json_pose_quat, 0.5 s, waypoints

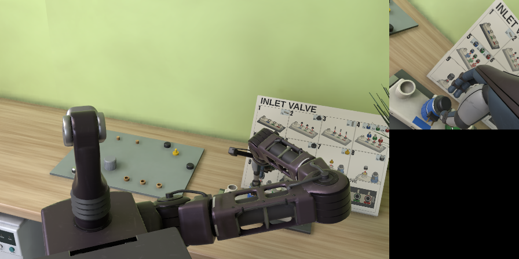R 311 -505 120, 0 0 -100, 79 -62 0, 31, tips 12 17 104, 20 61 105, 5 61 105, -9 34 55, -18 32 50. Base. Camera -566 66 877, 79 -33 -51, -36 -93 5
{"arm": {"position": [0.311, -0.505, 0.120], "rotation": [0.000, 0.899, 0.438, -0.001], "gripper": 0.031, "thumb": [0.012, 0.017, 0.104], "index": [0.020, 0.061, 0.105], "middle": [0.005, 0.061, 0.105], "ring": [-0.009, 0.034, 0.055], "little": [-0.018, 0.032, 0.050]}, "base": [0.000, 0.000, 0.000]}

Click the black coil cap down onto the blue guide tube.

{"arm": {"position": [0.311, -0.505, 0.121], "rotation": [0.000, 0.901, 0.434, -0.001], "gripper": 0.017, "thumb": [0.012, 0.024, 0.104], "index": [0.020, 0.053, 0.105], "middle": [0.005, 0.053, 0.105], "little": [-0.018, 0.032, 0.049]}}
